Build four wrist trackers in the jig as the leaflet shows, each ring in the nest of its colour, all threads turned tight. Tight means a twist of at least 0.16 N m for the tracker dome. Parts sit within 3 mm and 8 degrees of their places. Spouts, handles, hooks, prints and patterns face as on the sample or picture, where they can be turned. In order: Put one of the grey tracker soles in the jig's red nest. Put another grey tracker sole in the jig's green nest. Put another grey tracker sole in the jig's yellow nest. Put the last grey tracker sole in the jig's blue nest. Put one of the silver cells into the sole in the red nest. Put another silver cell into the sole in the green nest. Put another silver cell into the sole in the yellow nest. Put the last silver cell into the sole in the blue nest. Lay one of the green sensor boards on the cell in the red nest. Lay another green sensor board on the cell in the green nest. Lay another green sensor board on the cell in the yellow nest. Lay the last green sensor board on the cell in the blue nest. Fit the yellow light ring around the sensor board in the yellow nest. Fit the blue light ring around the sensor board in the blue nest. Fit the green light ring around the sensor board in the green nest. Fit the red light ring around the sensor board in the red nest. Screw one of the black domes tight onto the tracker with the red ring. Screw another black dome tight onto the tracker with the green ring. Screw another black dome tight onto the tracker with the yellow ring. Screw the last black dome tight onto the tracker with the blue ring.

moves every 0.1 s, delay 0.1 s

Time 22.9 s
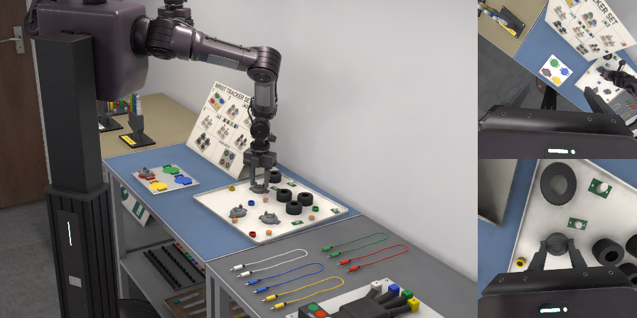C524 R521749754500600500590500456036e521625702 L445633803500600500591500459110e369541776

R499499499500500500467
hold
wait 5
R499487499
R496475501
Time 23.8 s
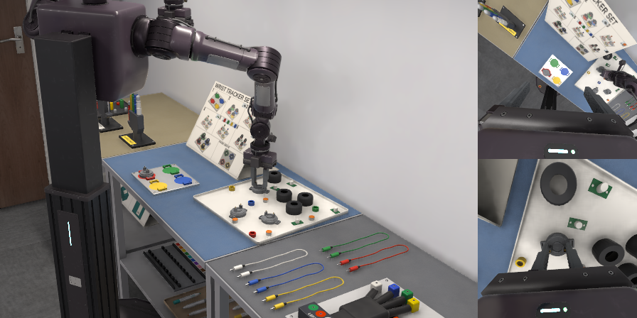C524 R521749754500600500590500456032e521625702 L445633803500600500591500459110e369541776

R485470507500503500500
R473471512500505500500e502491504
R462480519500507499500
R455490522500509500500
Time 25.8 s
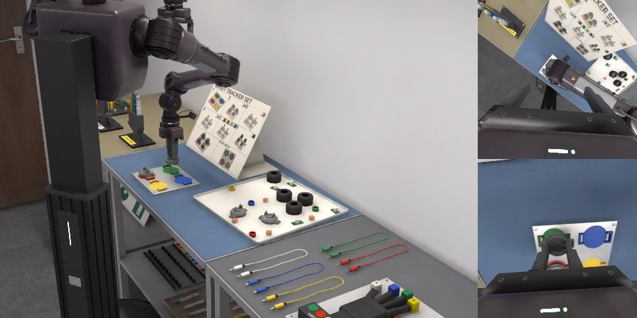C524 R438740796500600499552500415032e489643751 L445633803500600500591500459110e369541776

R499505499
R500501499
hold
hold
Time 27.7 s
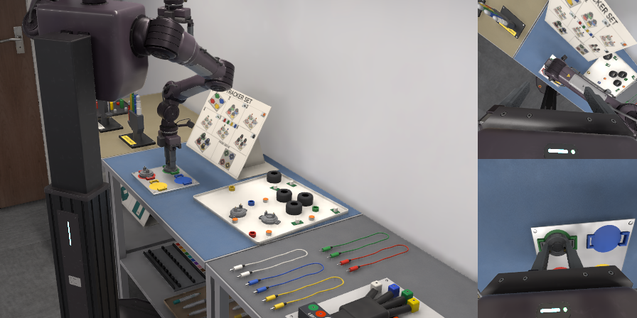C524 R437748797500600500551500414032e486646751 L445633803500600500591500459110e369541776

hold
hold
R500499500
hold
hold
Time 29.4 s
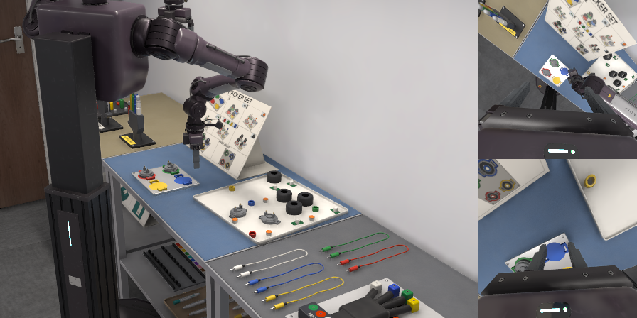C524 R465737770500600500510500401042e512638723 L445633802500600500591500459110e369541776

R533500459499517499500
R531500457500517499500
R529499456500517500500
R527499455500517500500
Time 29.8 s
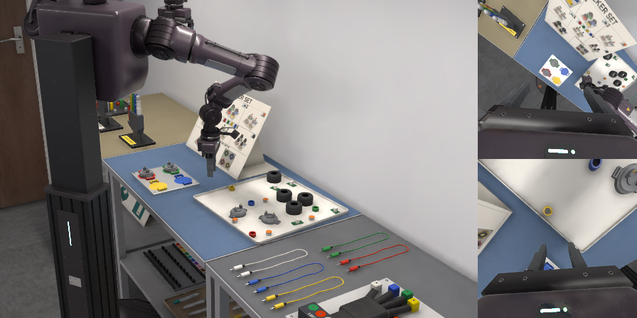C524 R480737751500600500484500401042e519631702 L445633803500600500591500459110e369541776

R526499454500517500500
R524500453500517500500
R523500453500516500500
R522500453500516500500
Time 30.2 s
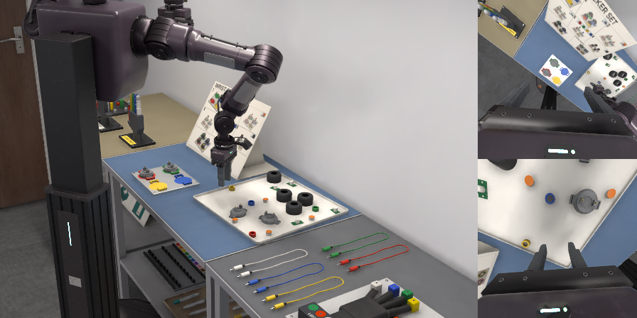C524 R492737731500600500459500409042e520620683 L445633802500600500591500459110e369541776

R521501454500516500500
R518503460500514500500
R514505469500511500500
R509507481500507500500
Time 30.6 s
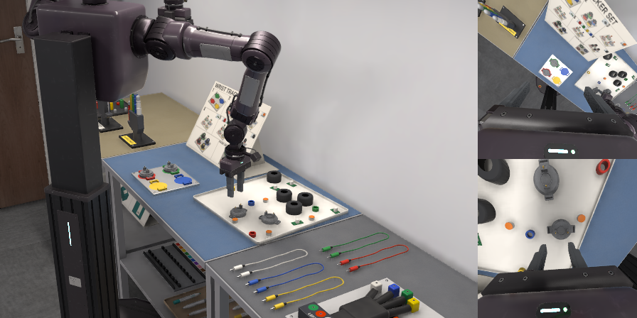C524 R501738712500600500440500420042e517608671 L445633802500600500591500459110e369541776

R503508491
R500505497
hold
hold
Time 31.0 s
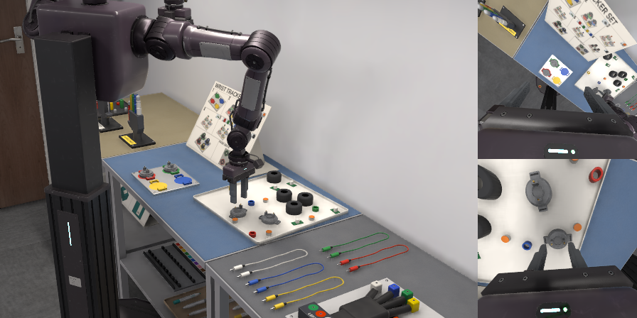C524 R503741709499600500437499423042e517607670 L445633803500600500591500459110e369541776

hold
hold
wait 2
R498504499
R497510499500499499500
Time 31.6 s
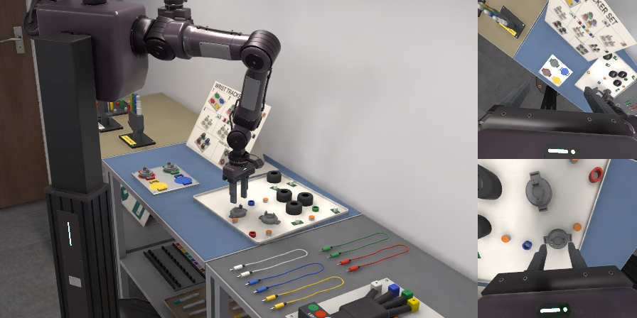C524 R503741709500600500437499423042e517607670 L445633803500600500591500459110e369541776

R497515499
R498517499
R499513499
R499507499
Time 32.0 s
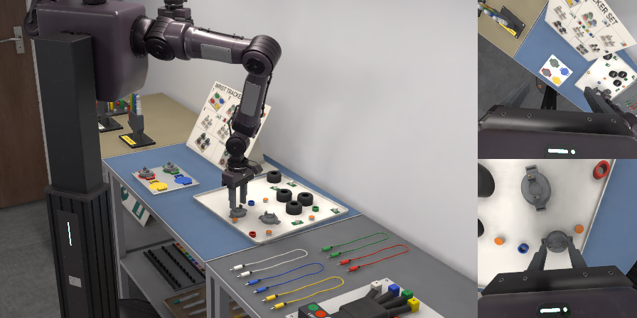C524 R502747709500600500437500422042e518612673 L445633803500600500591500459110e369541776

hold
hold
R499499500500500500460
R499500500500500500460
R499500500500500500460
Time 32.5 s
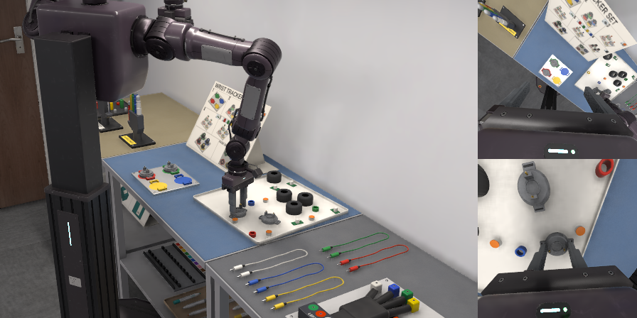C524 R502749709500600499437500422042e518614674 L445633802500600500591500459110e369541776

hold
R499499500500500500460
hold
hold
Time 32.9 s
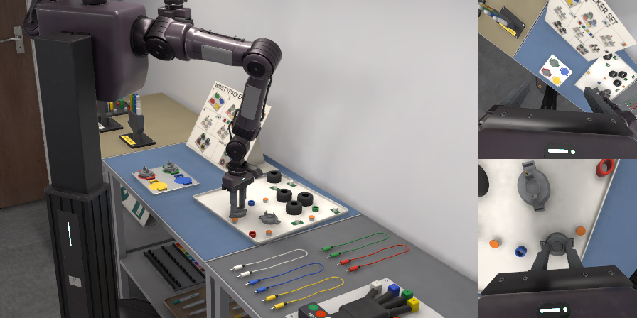C524 R502749709500600499437499422033e518614674 L445633803500600500591500459110e369541776

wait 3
R499487499
R498475501501499500500
R491470512500494500500
R483471525500489500500
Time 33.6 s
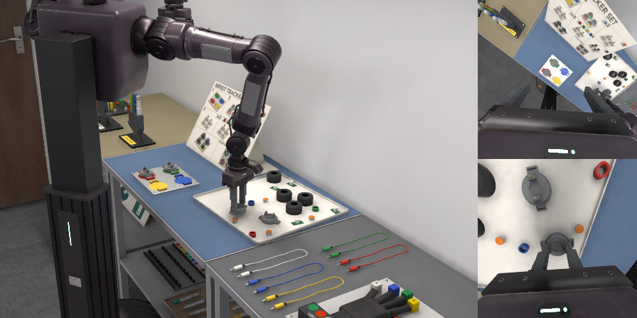C524 R502744709500600500438500422032e517610671 L445633803500600500591500459110e369541776

R478480536500485500500
R474491543500483500500
R472498545500482500500e507530534
R471499544500481500500
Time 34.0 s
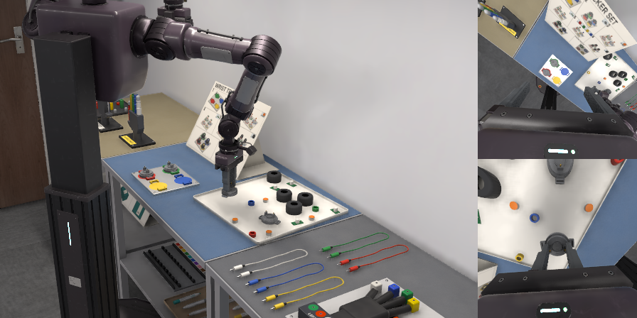C524 R493735724500600500456500410032e518613675 L445633802500600500591500459110e369541776

R469499542500480499500
R464499538500480499500
R459499535500480500500
R456499531500480500500
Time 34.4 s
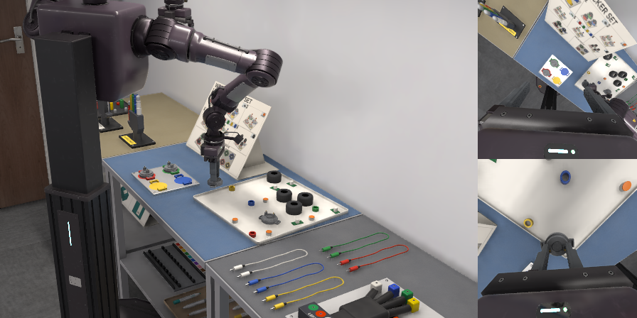C524 R478735744500600500488500401032e519629698 L445633803500600500591500459110e369541776

R453499525500480500500
R451499520501480500500e484522546
R450500515501481500500
R448500512500482500500
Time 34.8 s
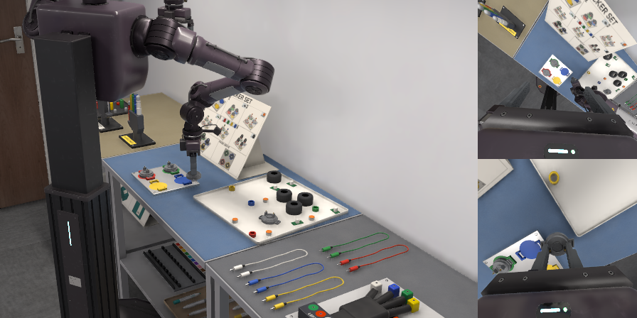C524 R460735754500600500515500401032e515638713 L445633803500600500591500459110e369541776

R448501510500482500500
R450503509500482500500
R458509507500485500500
R469513505500490500500
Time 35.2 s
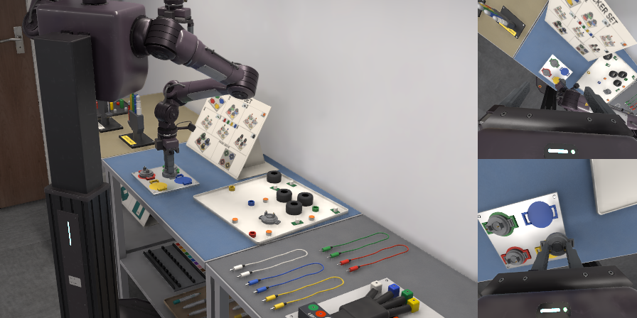C524 R438736759500600500542500409032e503647731 L445633803500600500591500459110e369541776

R483513503500494500500
R493511500
R498506499
hold
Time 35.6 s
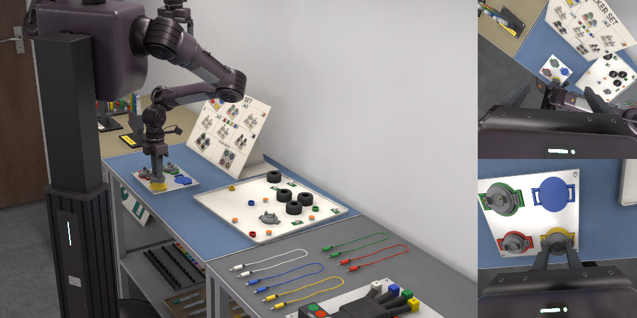C524 R429742761500600500551500414032e496651736 L445633803500600500591500459110e369541776

hold
hold
hold
hold
hold
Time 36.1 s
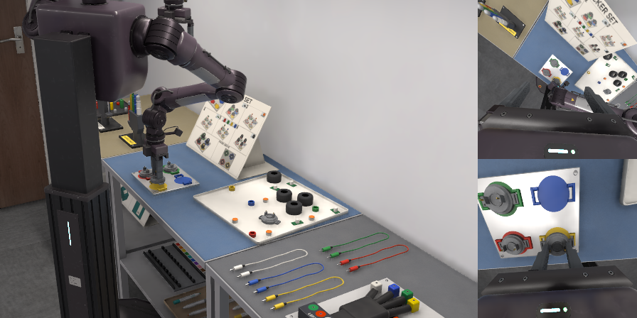C524 R429743761500600500551500414032e496652736 L445633803500600500591500459110e369541776

R499504499
R499508499
R499509499
R499508500
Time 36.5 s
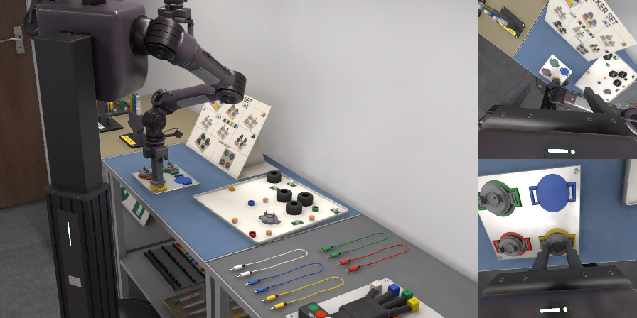C524 R429745761500600500551500414032e495652736 L445633803500600500591500459110e369541776

R499507499
R499505499
hold
R499500500
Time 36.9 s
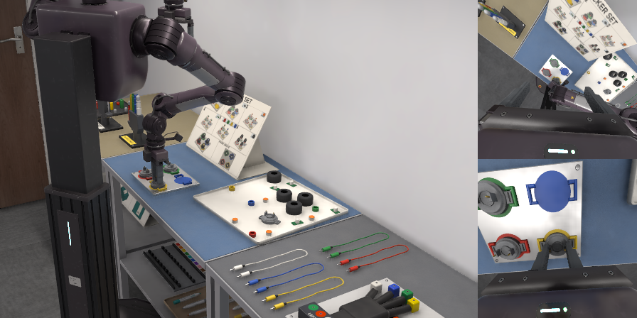C524 R429748760500600500551500414032e495653735 L445633803500600500591500459110e369541776

hold
hold
R499500500501500500510
hold
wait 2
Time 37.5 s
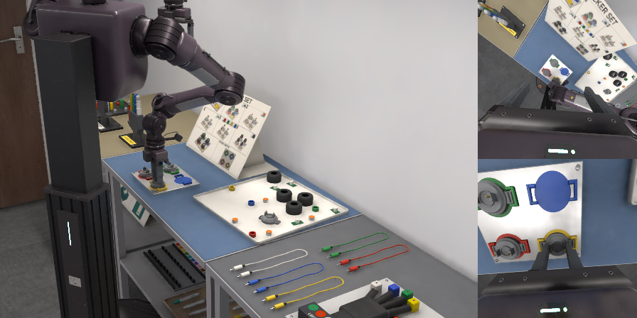C524 R429748761501600500551500414032e495653735 L445633803500600500591500459110e369541776

R500500499
hold
hold
hold
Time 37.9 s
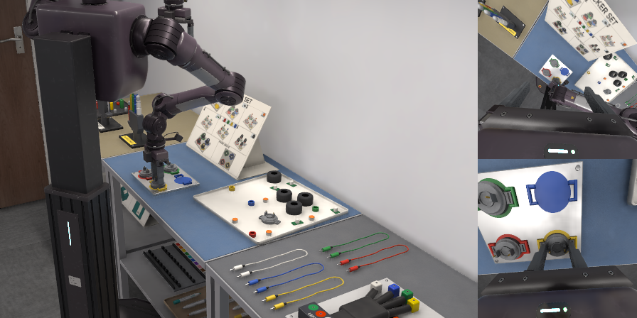C524 R429748761500600500551500414042e495653735 L445633803500600500591500459110e369541776

R499489500
R502479499e506491504
R516475496500499500500
R531477491499497500500
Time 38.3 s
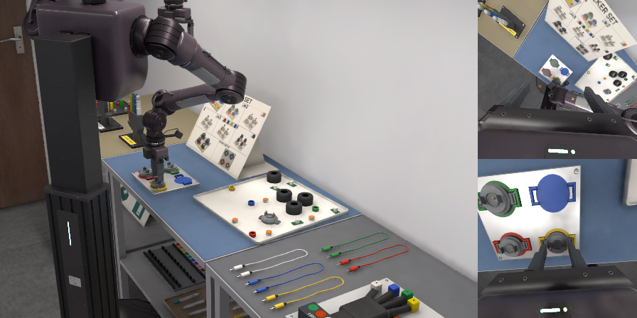C524 R430743760500600501551500414042e496651736 L445633803500600500591500459110e369541776

R543485488499495500500
R549494488500494500500
R550498487500494500500
R550499487500495500500
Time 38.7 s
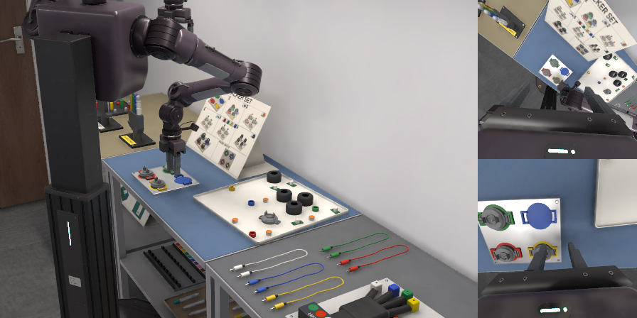C524 R450737756500600500557500418042e512639720 L445633802500600500591500459110e369541776

R550500485500495500500
R549500483500494500500
R548499481500494500500
R547499478500494500500
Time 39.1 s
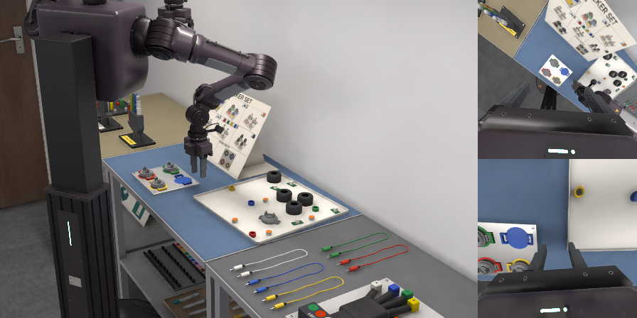C524 R470737750500600500563500422042e519631706 L445633803500600500591500459110e369541776

R545499475500494500500
R544500472500494499500
R542500469500494499500
R539499466500494500500
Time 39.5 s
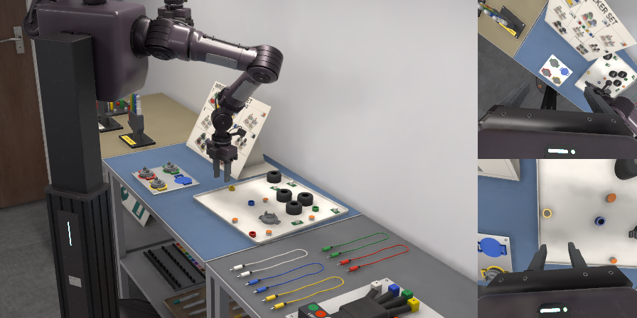C524 R490737739500600500570500428042e521621689 L445633802500600500591500459110e369541776

R537499463501494500500
R535499461501494500500
R533499459500494500500
R533500459500494499500
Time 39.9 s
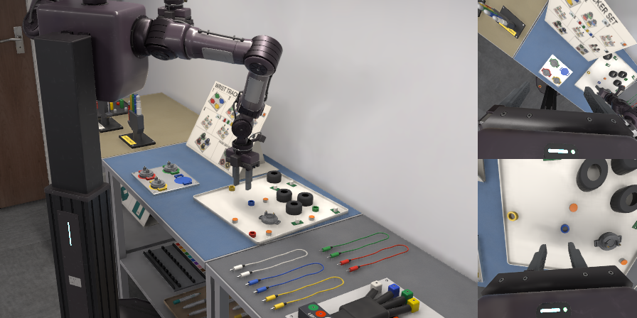C524 R509737721500600500577501436042e517609671 L445633802500600500591500459110e369541776

R532500459500495500500
R530501461500495500500
R526503466500495500500
R520505473500496499500e498499494
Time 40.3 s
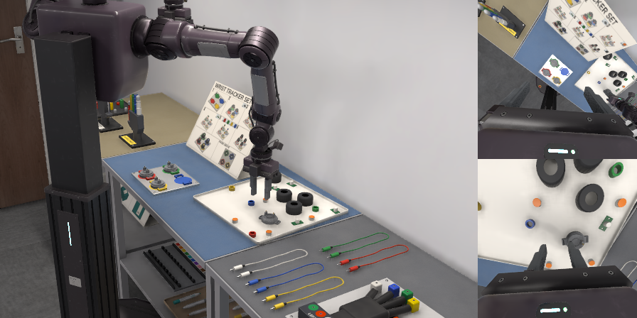C524 R522737706500600500581500442042e515604666 L445633802500600500591500459110e369541776

R512507483
R505507493
R500504497
R499501500500500500500
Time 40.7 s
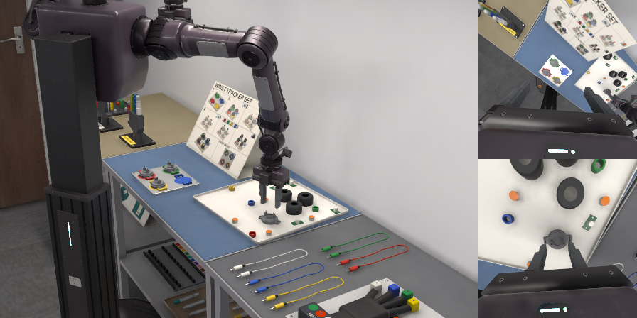C524 R529741698500600500583500445042e514604665 L445633802500600500591500459110e369541776

R499499500
hold
hold
hold
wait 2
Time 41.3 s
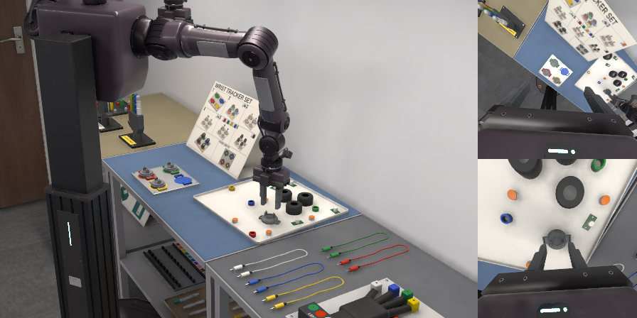C524 R529741698500600500583500445042e514604665 L445633802500600500591500459110e369541776

R498504499
R497510499
R497515499
R498517499
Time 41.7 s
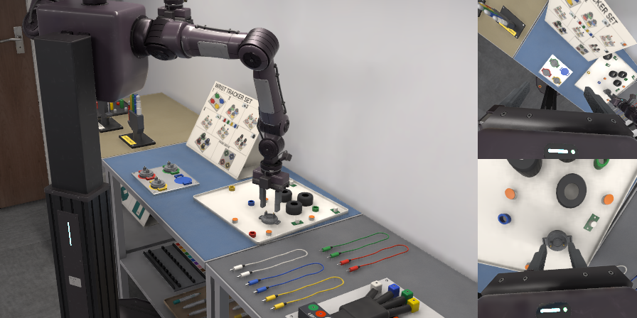C524 R528745698500600500583500445042e516607668 L445633802500600500591500459110e369541776

R499513499
R499506500
R498502499
hold
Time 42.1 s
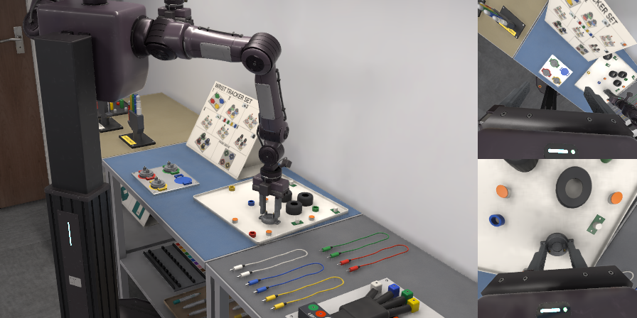C524 R528749698500600500583500445042e517609670 L445633803500600500591500459110e369541776

hold
R499499499500500500460
R499499499500500500460
R499499499500500500460
hold
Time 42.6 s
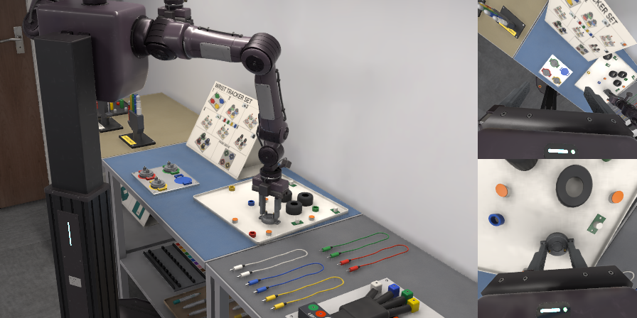C524 R528749697500600500583500445042e517609670 L445633803500600500591500459110e369541776

R499499500
R499499500500500500467
hold
hold
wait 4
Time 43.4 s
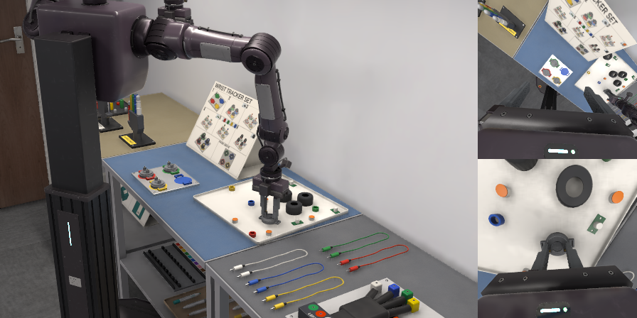C524 R528749697500600500583500445032e517609670 L445633803500600500591500459110e369541776

R499487499
R498476502
R492470514500502500500
R485470528500504500500
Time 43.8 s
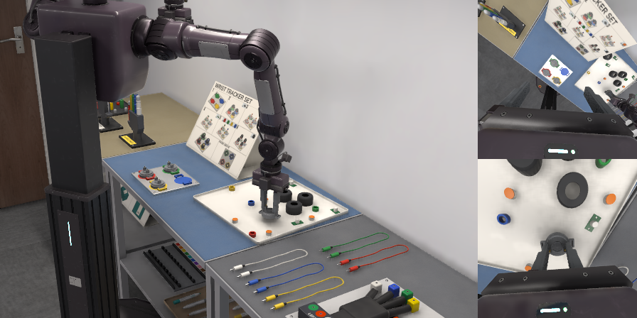C524 R528743698500600500583500444032e516606667 L445633802500600500591500459110e369541776

R480480540500505500500
R477491547499505500500
R475497550499506500500
R475499550500506500500
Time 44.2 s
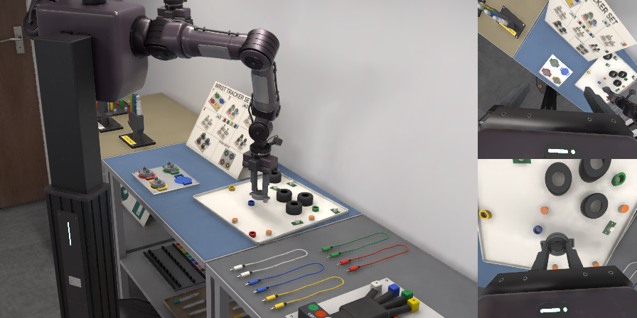C524 R519735717500600500579500438032e516606668 L445633803500600500591500459110e369541776

R473500548500506500500
R470499547500506500500e509520536
R466499544500506500500e507519538
R464499542500507499500e505518540
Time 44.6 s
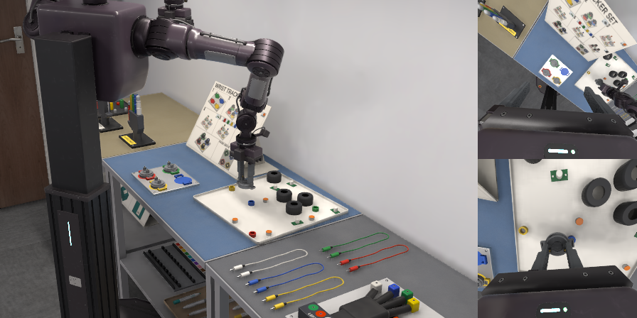C524 R507736738500600500572500431032e520615682 L445633802500600500591500459110e369541776

R460499538500507500500
R457499536500506500500
R454499531500506500500
R452499528500507500500
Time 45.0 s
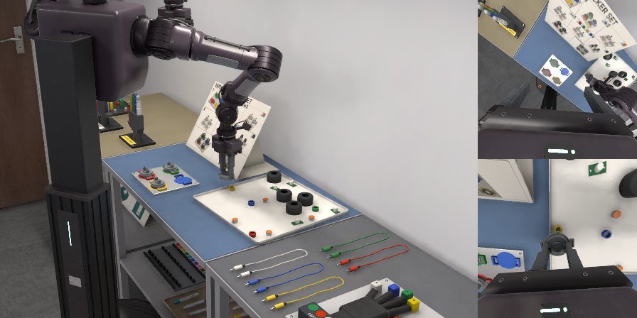C524 R489736755500600500565500424032e521624699 L445633803500600500591500459110e369541776

R450499525500507500500
R449500523500506500500
R449501523501506500500e481519543
R451503522501506500500
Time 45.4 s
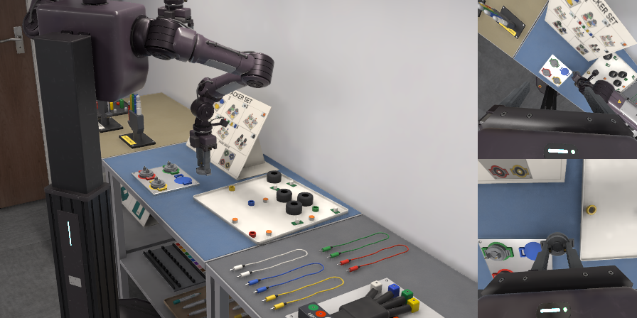C524 R468736766500600500557500418032e516633717 L445633803500600500591500459110e369541776

R459508518500505500500
R468512513500504500500
R481513506
R493511502
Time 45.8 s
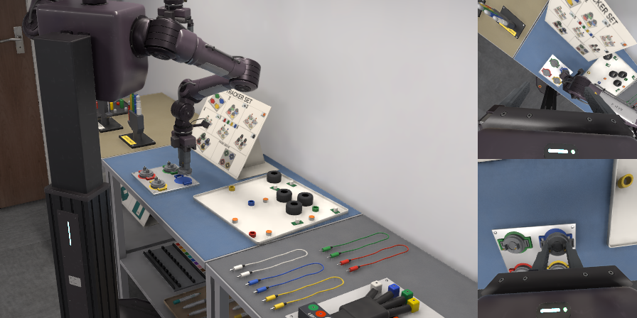C524 R451740773500600500552500414032e507641731 L445633803500600500591500459110e369541776

R498506500
hold
hold
hold
hold
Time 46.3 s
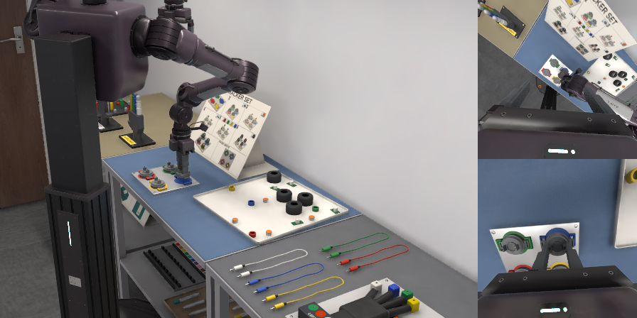C524 R451743774500600500552500414032e505643732 L445633802500600500591500459110e369541776

hold
hold
R499504499500501499500
R498508498
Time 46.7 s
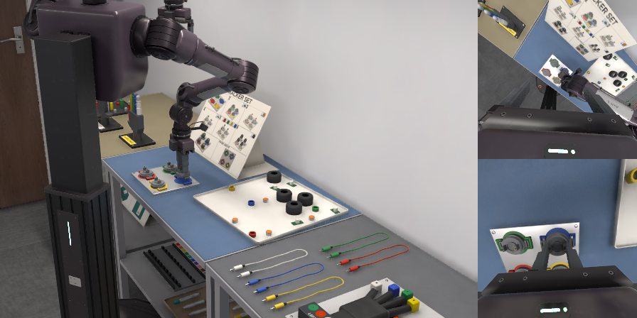C524 R451743774500600500551500414032e505643732 L445633803500600500591500459110e369541776

R498509498
R499508499
R499507500
R499505499
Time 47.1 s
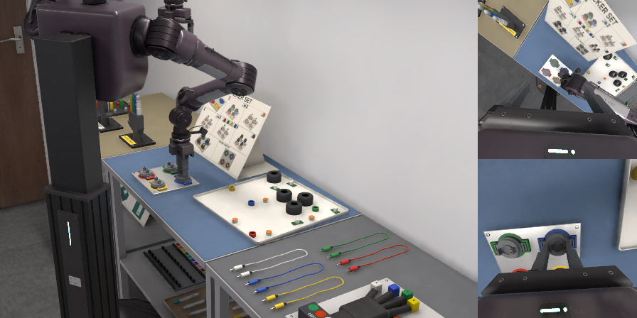C524 R451747773500600500551500414032e504645733 L445633803500600500591500459110e369541776

R499502499
hold
hold
R499500499500500500510
hold
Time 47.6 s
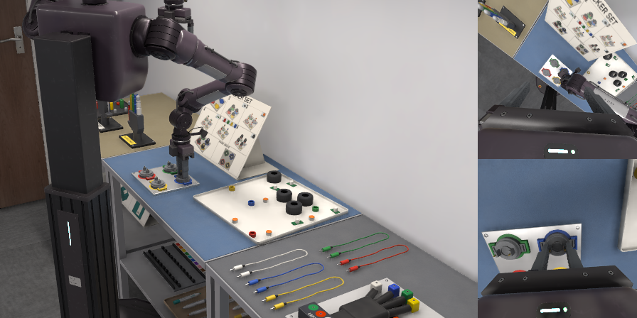C524 R451748773500600500551500414032e504645732 L445633803500600500591500459110e369541776

hold
hold
hold
hold
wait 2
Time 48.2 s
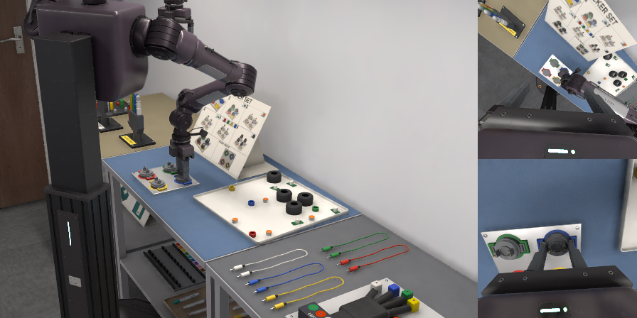C524 R451748773500600500551500414042e504645732 L445633803500600500591500459110e369541776

R499489500
R501479499500499500486
R514475492500491500500
R528477484500483500500
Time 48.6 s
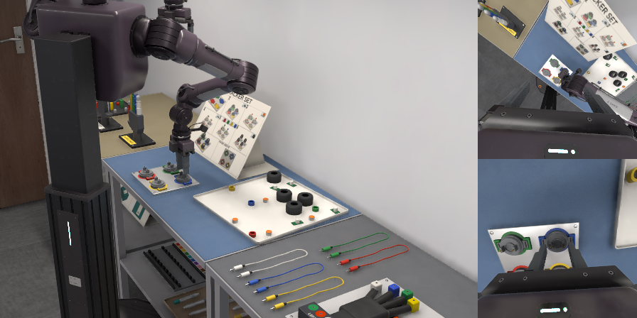C524 R453741772500600500556500417042e507641730 L445633803500600500591500459110e369541776

R539485478500477500500
R544493475500474500500
R545498473499473500500e519476466
R545499474500472500500e515476466
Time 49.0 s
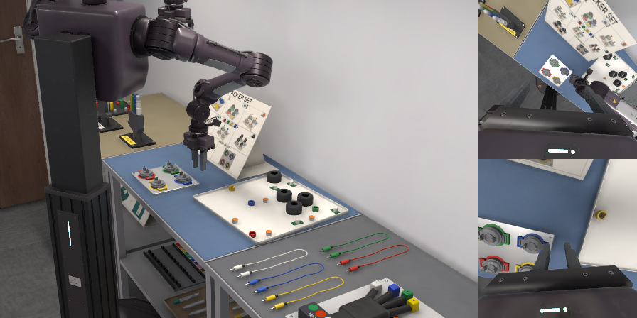C524 R470737763500600500579500439028e515633719 L445633802500600500591500459110e369541776

R545499475500472499500
R545500475500472499500
R545500475500472500500
R545499474500472500500
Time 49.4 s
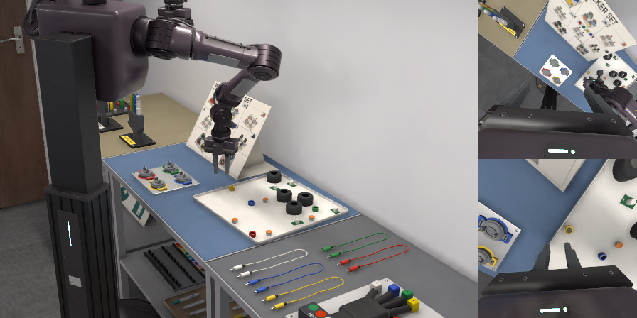C524 R490737752500600500597500477028e521624703 L445633803500600500591500459110e369541776

R545499474500472500500
R546499474500472500500
R545500475500472500500
R542501476500473500500
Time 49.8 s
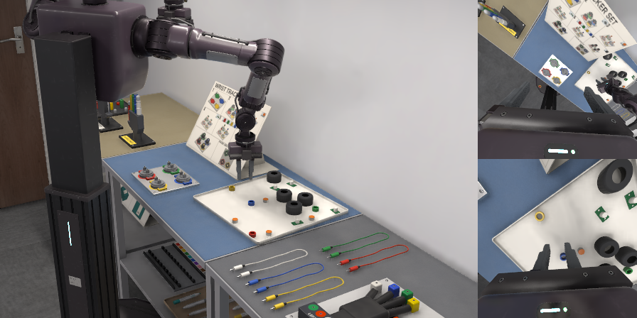C524 R510737741500600500598500518028e521617689 L445633802500600500591500459110e369541776

R536503479500477500500
R528505483500482499500
R517507489500488499500
R507507495500494500500
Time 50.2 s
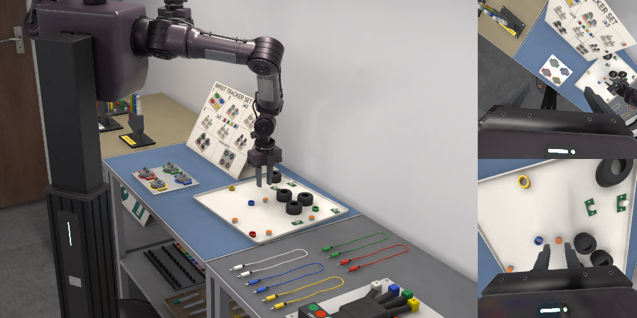C524 R525739733500600500588500548028e521614682 L445633802500600500591500459110e369541776

R501504499
hold
hold
hold
hold
